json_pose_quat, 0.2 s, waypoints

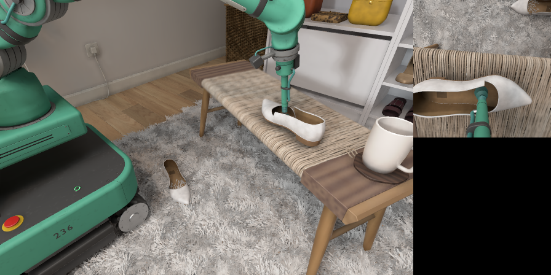R 630 -523 408, 19 -7 -98, 12 99 -5, 0. Camera 11 -814 805, 57 59 -58, 71 -71 -2
{"arm": {"position": [0.630, -0.523, 0.408], "rotation": [0.097, 0.059, 0.993, -0.029], "gripper": 0.000}}

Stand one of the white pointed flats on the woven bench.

{"arm": {"position": [0.630, -0.524, 0.402], "rotation": [0.099, 0.059, 0.993, -0.031]}}
